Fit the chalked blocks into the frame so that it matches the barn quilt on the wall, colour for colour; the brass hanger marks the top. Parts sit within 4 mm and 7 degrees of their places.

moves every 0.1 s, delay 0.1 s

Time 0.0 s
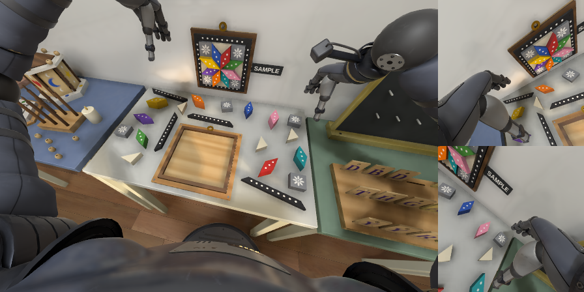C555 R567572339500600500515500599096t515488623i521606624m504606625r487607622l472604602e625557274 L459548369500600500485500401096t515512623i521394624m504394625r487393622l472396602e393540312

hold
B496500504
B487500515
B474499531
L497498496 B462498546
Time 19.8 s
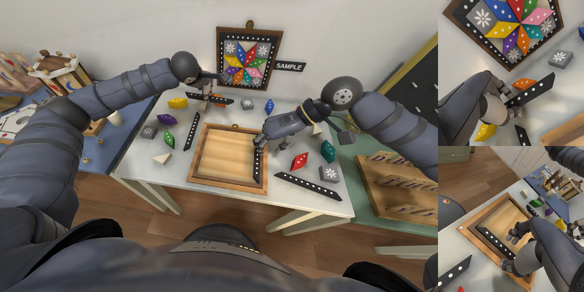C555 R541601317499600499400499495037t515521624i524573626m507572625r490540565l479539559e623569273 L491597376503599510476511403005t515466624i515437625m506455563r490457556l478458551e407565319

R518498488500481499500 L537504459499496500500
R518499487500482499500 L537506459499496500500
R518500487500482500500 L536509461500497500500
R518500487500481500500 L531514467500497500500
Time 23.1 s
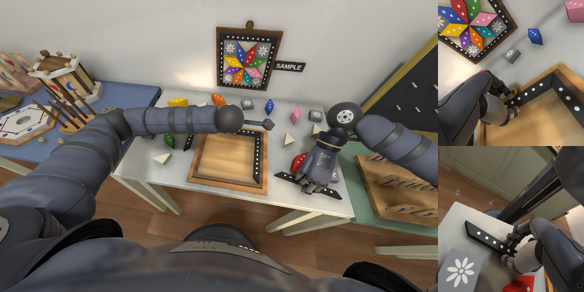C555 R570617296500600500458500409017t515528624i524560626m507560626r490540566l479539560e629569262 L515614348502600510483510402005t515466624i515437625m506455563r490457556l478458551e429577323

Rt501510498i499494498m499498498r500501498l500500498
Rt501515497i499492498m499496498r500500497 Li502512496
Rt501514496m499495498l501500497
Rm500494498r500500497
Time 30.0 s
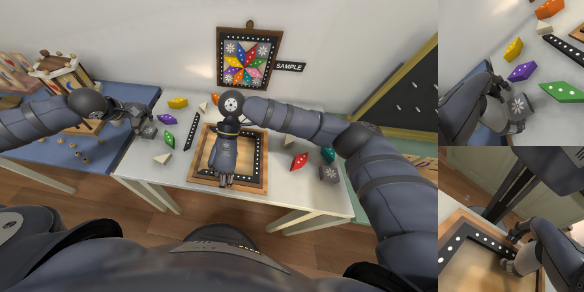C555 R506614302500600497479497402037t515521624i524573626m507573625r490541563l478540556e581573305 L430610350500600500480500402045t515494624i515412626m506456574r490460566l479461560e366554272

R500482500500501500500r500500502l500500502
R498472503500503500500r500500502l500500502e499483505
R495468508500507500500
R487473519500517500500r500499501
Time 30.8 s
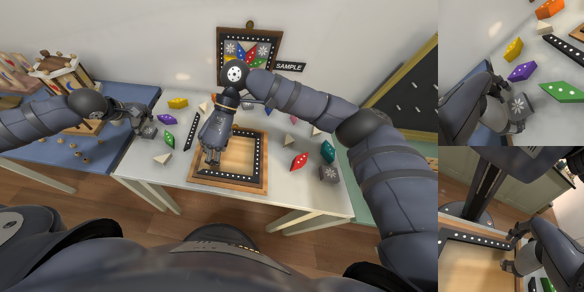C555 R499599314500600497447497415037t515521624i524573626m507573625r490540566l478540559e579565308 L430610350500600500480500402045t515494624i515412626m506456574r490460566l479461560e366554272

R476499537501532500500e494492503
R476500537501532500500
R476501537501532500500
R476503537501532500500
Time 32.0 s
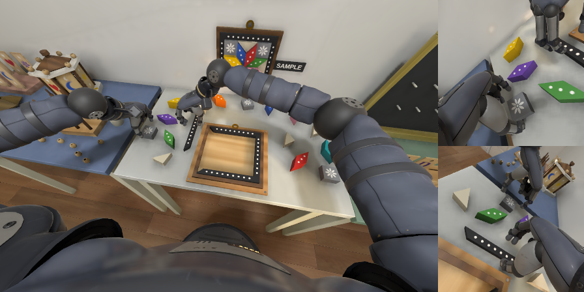C555 R473609354500600499401500516037t515521624i524573626m507573625r490540566l478540559e565562311 L430610350500600500480500402045t515494624i515412626m506456574r490460566l479461560e366554272

hold
hold
hold
R500507500t500505500i500494500m500495500 L500507500t500495500i500504500
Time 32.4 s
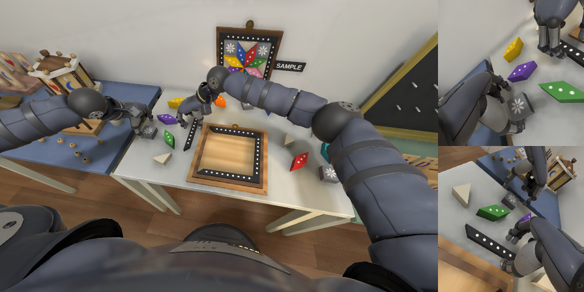C555 R473612354500600500401500517037t515521624i524573626m507573625r490540566l478540559e565564311 L430610350500600500480500402045t515494624i515412626m506456574r490460566l479461560e366554272

R500514500 L500514500
R500514500t500505500i500494500m500495500 L500514500i500504500
R500509501t500505500i500493500m500495500 L500509500t500496500i500504500
Rt500504500i500494500m500495500 L501505499t500496500i500504500
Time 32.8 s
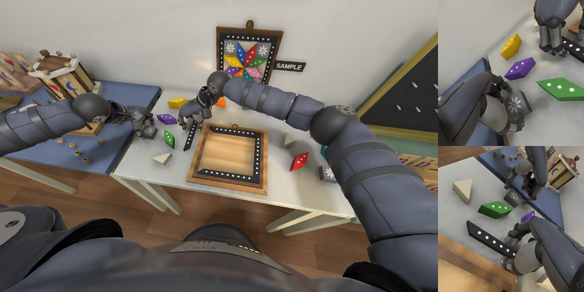C556 R473616354500600500401500517027t515526624i524567626m507568625r490540566l478540559e565566310 L430614350500600500480500402038t515490624i515416626m506456574r490460566l479461560e366555272

Rt500504500i499493500m500495500 Li500505500
Rt500504500i499493500m500494500 Lt500497500i500505500
Rt500505500i500493500m500494500 L500499500t500497500i500505500
Rt500500499i500499499m500494500 Lt500496500i500505500
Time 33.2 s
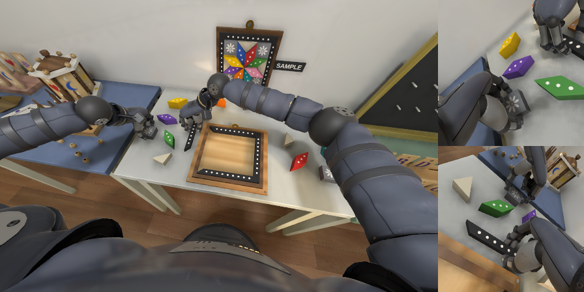C555 R473617354500600500401500517018t515529625i524561626m507562626r490540566l478540559e565567310 L430615350500600500480500402032t515486624i515421626m506456574r490460566l479461560e366555272

Rt500504499i500496498m500499499 Li500505500
R501501500t501510497i499494498m499498498r500500499l501500499
Rt502516496i499492498m499496497r500500497l501500497 Lt501492499i501508498m500500498r500500498l500499498
Rt502516496i498492498m499494498 Lt501487498i501512497m500500497r500500497l501500497
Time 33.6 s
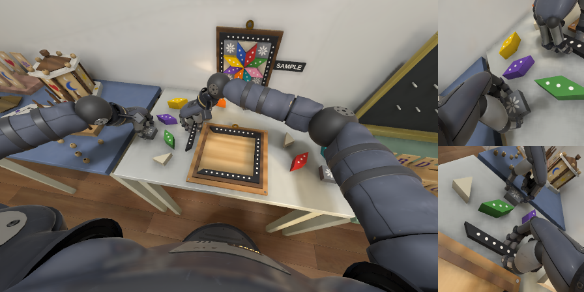C555 R473617354500600500401500517016t514528625i524558626m507560625r490540566l478540559e565567310 L430615350500600500480500402030t515485624i515424626m506456574r490460566l479461560e366555272

Rm500494498r500500497 Lt501487498m500500497
Ri498491497r500500497l501500498 Lt501486498i501513498m500500497r500500497l501499497
Rm500494497l501501498 Lm500500497r500500497l501500497
R500499500r500500497l500500498 Lm500500497
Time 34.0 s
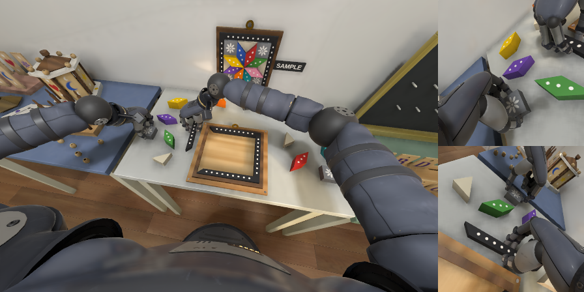C555 R473617354500600500401500517015t515530624i524558626m506559625r490540562l479540556e565567310 L430615350500600500480500402028t515484624i515425625m506456571r490460563l479461557e366555272

R500492499r500500497l500500498 Lm500500497r500500497l500500498
R500482499
R500472500r500501497l500501498 Lm500500497r500499497l500500498
R501466497e504479503
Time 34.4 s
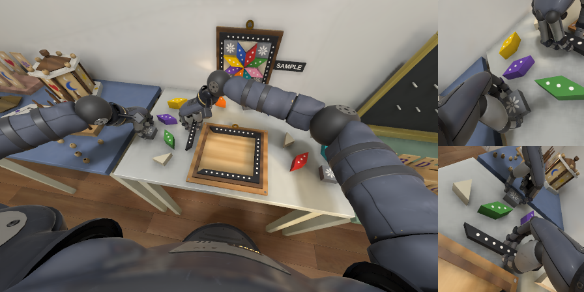C556 R474614354500600500401500517014t515529625i524558626m507559625r490540559l479540553e565565311 L430615350500600500480500402028t515484624i515425625m506456567r490460559l479460554e366555272

R509471483500501500500 Lm500500497r500499498l500499498
R519481468500502500500
R525492459499503500500r500501499l500501499
R525499457499503501500 Lm500499498r500499499l500499499
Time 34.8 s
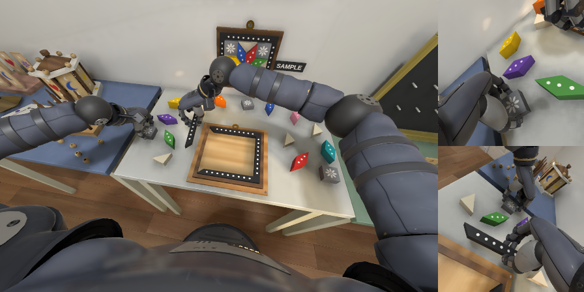C556 R477603347500600500402500518014t515529625i524558626m507559625r490540557l478541552e573558310 L430615350500600500480500402028t515484624i515425625m506456564r490459557l478460552e366555272

R520508464
R515515473499502500500r499502499
R508517486 Lr499498499l500499500
R503516495e503505498
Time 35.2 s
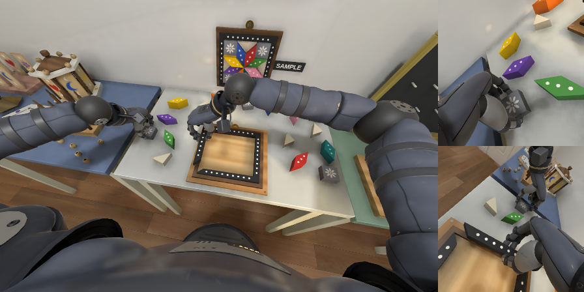C555 R486606331499600500402499522014t515529625i524558626m507559625r490542556l478542551e587561306 L430615350500600500480500402028t515484624i515425625m506455562r490458556l478459551e366555272

R500510499
hold
hold
R500500500
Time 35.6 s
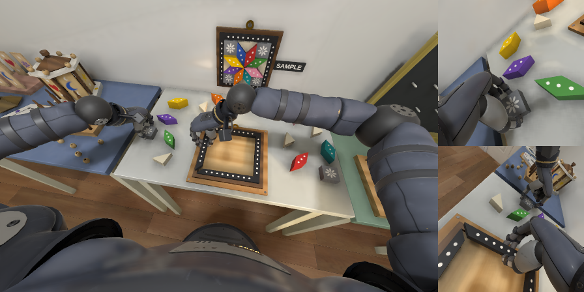C555 R486609330499600499403499522014t515529625i524558626m507559625r490543556l478542551e587561306 L430615350500600500480500402028t515484624i515425625m506455562r490457556l478458551e366555272

R500501500
R500504500499500500500
R500507500498501501500 L500500500
R500507500
R501506501
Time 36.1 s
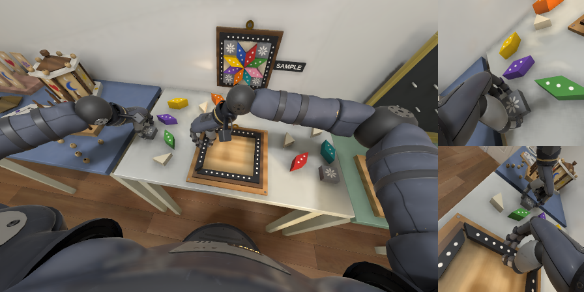C555 R486611330498600498403499523014t515529625i524558626m507559625r490543556l478542551e587562305 L430615350500600500480500402028t515484624i515425625m506455562r490457556l478458551e366555272

R501504500
R501503500
R501501500
R501501500t503515496m500495498
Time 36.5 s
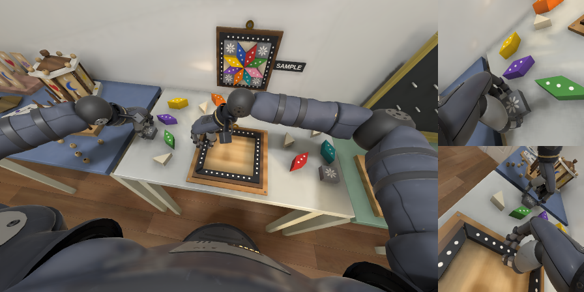C555 R487613330498600497403499523014t515529625i524558626m507559625r490543556l478542551e588564305 L430615350500600500480500402028t515484624i515425625m506455562r490457556l478458551e366555272

R501503500
R501504499
R500503500 Lt500487498
hold
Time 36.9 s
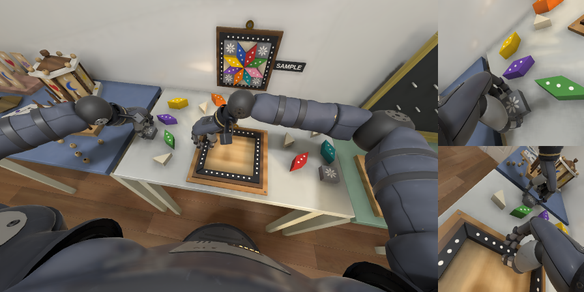C555 R487614330498600497403499523014t515529625i524558626m507559625r490543556l478542551e588564305 L430615350500600500480500402028t515484624i515425625m506455562r490457556l478458551e366555272

hold
hold
Rt501508498i499495498m499497499 L500494500
Rt499500500i500499500m500499500 L500487500
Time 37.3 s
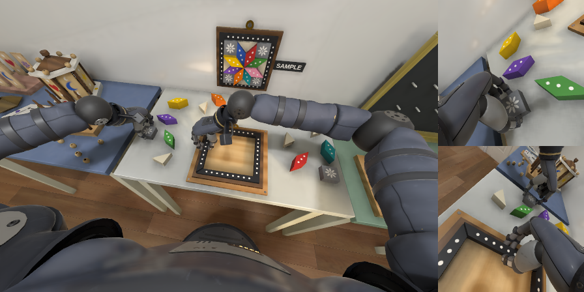C555 R487614331498600497403499523014t515529625i524558626m507559625r490543556l478542551e588564305 L430615350500600500480500402028t514484624i515425625m506455562r490457556l478458551e366555272

Rt500498500i500502500m500502500 L500479500
Rt500498500i500503500m500503500 L502475499
Rt501497500i500504500m500505500 L507472499500500501500
R500498500t501494500i500511500m500508500r500499502l500499501 L515473499
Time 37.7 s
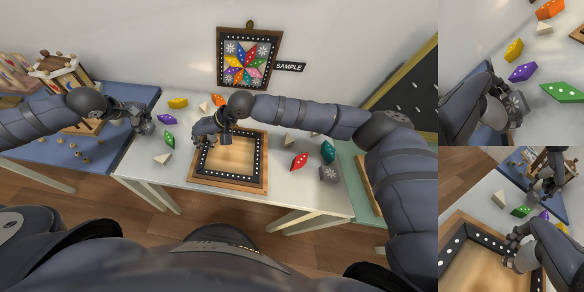C555 R487614331498600497403499523019t514527625i525560626m507562625r490543556l478542551e588564305 L431606350500600500480500402028t514484624i515425625m506455562r490457556l478458551e366554272

R501490500t500486500i499516500m500515500r501497503l500500503 L528477498e507502522
R502480499t500480499i499523499m500520500r500498506l500499503 L538483497e514508532
R507471498i499519499m500519499r500499504l501498506 L545489496e519511539
R515467496t500491500m500512500r500500503 L548494495
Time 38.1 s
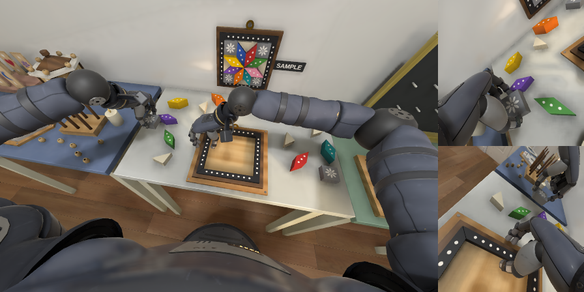C555 R487610330498600498403499523047t515515625i524576626m507576626r490540559l478541553e588562305 L441598349499600500480500402028t514484624i515425625m506455562r490457556l478458551e369556280

R532474492i500504500r500501504l500500503 L549496496
R547483489501499499500l500500502e542488478 L550497496499499500500
R556491487r500500502 L550499495
R557494486r500500502 L550500495
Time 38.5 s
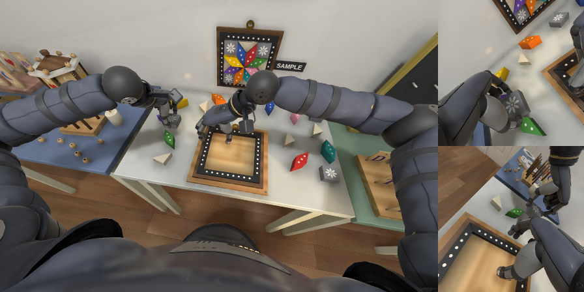C556 R499599327499600498403499523067t515505625i524588625m507588626r490541564l478540558e600556300 L462596347500600499481499402028t514484624i515425625m506455562r490457556l478458551e381561298

R556496485r500499501 L550502495
R556497486l501500501 L551504495
R556498486e538497455 L550507495500499500500e549507530
R556499486e534496452 L547510496e547507524
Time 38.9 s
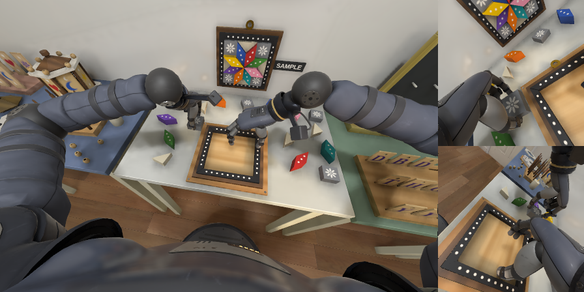C555 R523597321499600499403499522067t515506625i524587626m507588626r490540566l478539559e619556283 L483597345499600499481499402028t514484624i515425625m506455562r490457556l478458551e399566314

R556500486500500499500e530496450 L537515497e536509515
R556501486 L524521497500500500500e524511507
R555501486500499499500 L511522498
R555502486 L503519499
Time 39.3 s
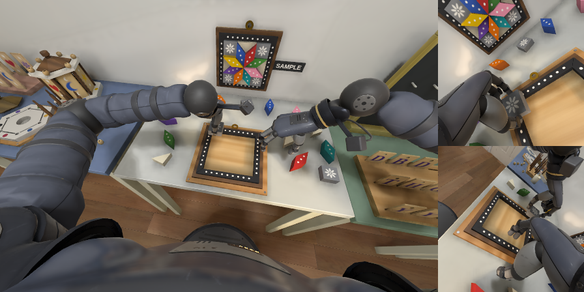C555 R547597315499600499403499523067t515506625i524587626m507588626r490540566l479539560e631555262 L498603343499600499482499402028t514484624i515425625m506455562r490457556l478458551e415570321

R556503486 L500511500500500500500
R556504486
R556506487500500499500
R553509487
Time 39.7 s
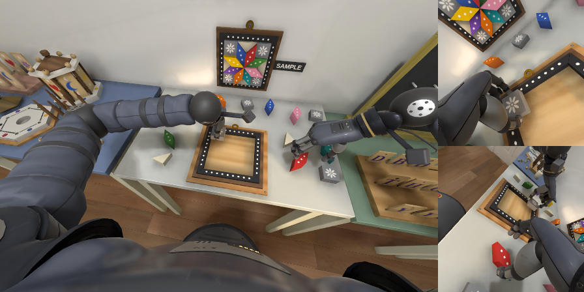C555 R571598309499600500402499522067t515506625i524587626m507588626r490540566l479539560e637553241 L500608343499600499482498402028t514484624i515425625m506455562r490457556l478458551e416572321

R544516489
R532521492500499499500
R517523496
R505520499
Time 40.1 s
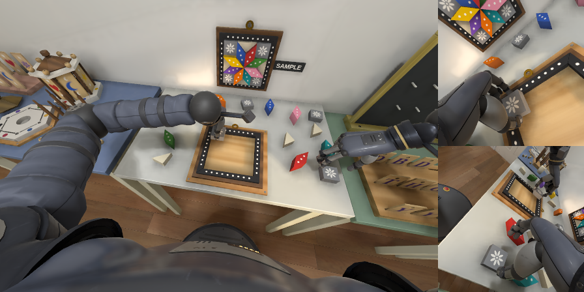C555 R591606304500600500402500521067t515506625i524587626m507588626r490540566l479539560e638551228 L500608343499600499482498402028t514484624i515425625m506455562r490457556l478458551e415572321

R500512500
hold
hold
hold
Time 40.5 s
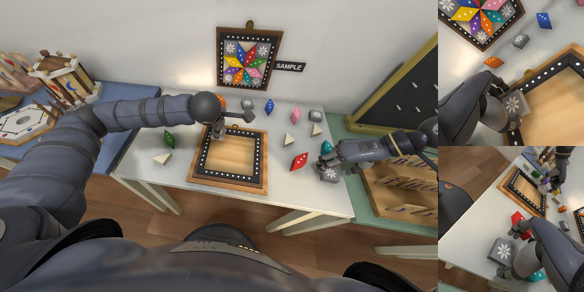C555 R591610304500600500402500521067t515506625i524587626m507588626r490540566l479539560e638551228 L500608343499600499482498402028t514484624i515425625m506455562r490457556l478458551e415572321

R500507500t500503500i500496500m499495500 L500502500
R499513500 L500504500501499500500
R499513500i500496500m500495500 L499507500
R500509500t500503500i500496500m500495500 L500509499
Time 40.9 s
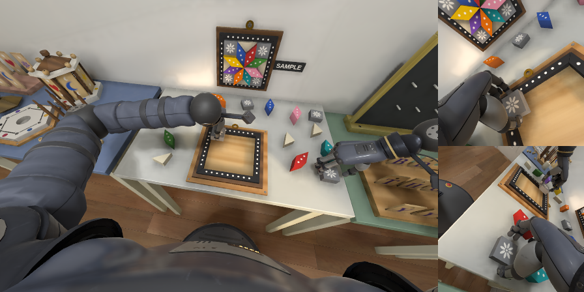C555 R591613304500600500402500521061t515508625i524584626m506584626r490540566l479539560e638552228 L500609343499600499483499401028t514484624i515425625m506455562r490457556l478458551e415573321

R500505500t500503500i500495500m500495500 L499508500
Ri500495500m500495500 L499505501
Rt500503500i500495500m500494500 L499502502
Rt500503500i500495500m500494500 L499501501
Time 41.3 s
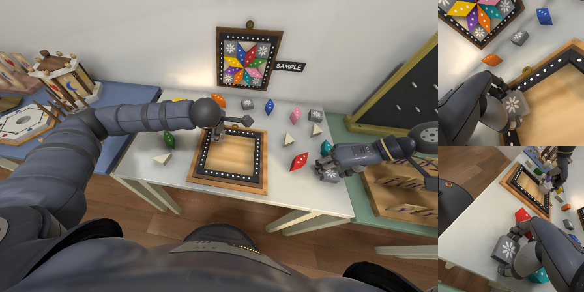C555 R591615304500600500402500521053t515511625i524579626m506578626r490540566l479539560e638552229 L499612344499600500483499401028t514484624i515425625m506455562r490457556l478458551e415574320

Rt500504500i500495500m500494500
Rt500504500i500494500m500494500
Rt500500499i500494500m500499500 L500500500
Rt500502499i500499499m500498499
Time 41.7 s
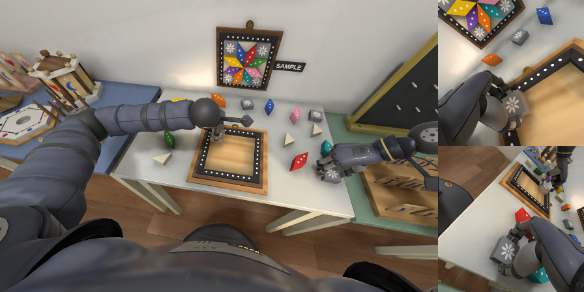C555 R591615304500600500402500521046t515512625i524573626m506572626r490540566l479539560e638552229 L499612344499600500483499401028t514484624i515425625m506455562r490457556l478458551e415575320

Rt500508499i500498499m500497498r500500499l500500499
Rt501514499i499497499m500494498r500500497l500500497
Rt501515499i499494499m500493498
Rr500500497
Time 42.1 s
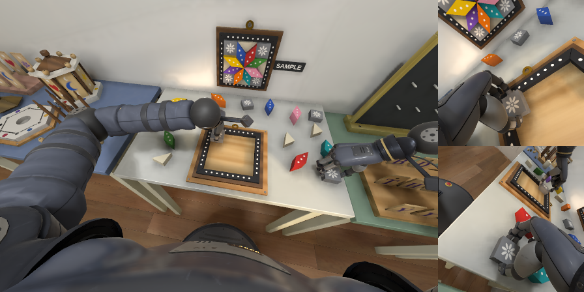C555 R591615304500600500402500521045t515513624i524573625m506572625r490540564l479540558e638552229 L499612344499600500483499401028t514484624i515425625m506455562r490457556l478458551e415575320

R500499500t501514498i500493499m500492498r500500497l501501498 Lt501490499i501510499
R500496500l501501498 Lt500497500i500503500
R500493500r500500497l501501498 Lt500501500i500499500
R500491500i499493499r500500497l500500498 Lt500502500i500498500
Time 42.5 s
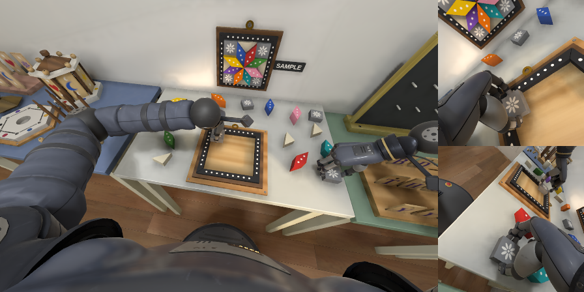C555 R591614304500600500402500521044t515513624i524573625m507572625r490540561l479540555e638552229 L499612344499600500483499401029t514484624i515424626m506455562r490457556l478458551e415575320

R500489500 Lt500503500i500497500
R500485500r500501497l500500498 Lt500504500i500496500
R499480500 L500498500t500509500i500490500m500501505r500502504l501502503
R496477500 L500491500t500507500m500501506r500501503l500501503
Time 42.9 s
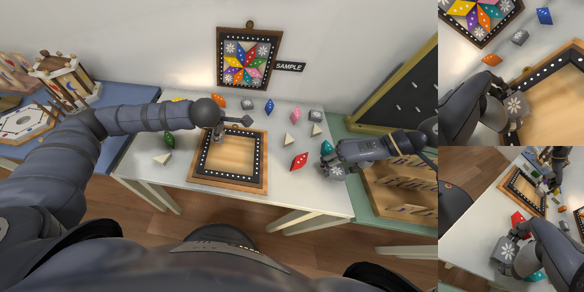C555 R591608304500600500402500521044t515513624i524572625m507572625r490541557l479541553e638551228 L499612344499600500483499401037t514489624i515419626m506455563r490457556l478458551e415574320

R492477500r500501499l500501498 L500482500t501505500m500499507r500502507l500501504
R482479501 L502473503500502502500m500500506r500501504l500501502
R472483502 L506469507501505505500m500500505l501502504
R464488503500499500500r499502499 L511476514502510506500m500501504r500500502
